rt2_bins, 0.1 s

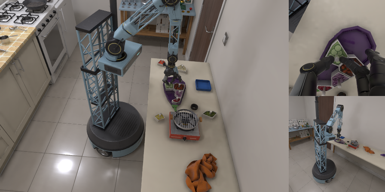R 462 187 74, 4 4 -100, 58 82 6, 13, tips 0 -19 176, 30 94 177, 0 17 178, -30 94 176. Base. Camera 732 -1133 1278, -24 65 -72, 92 40 5

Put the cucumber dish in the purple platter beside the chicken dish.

0 124 134 134 128 128 128 227 128 126 129 128 130 127 128 130 129 128 130 127 128 128 128
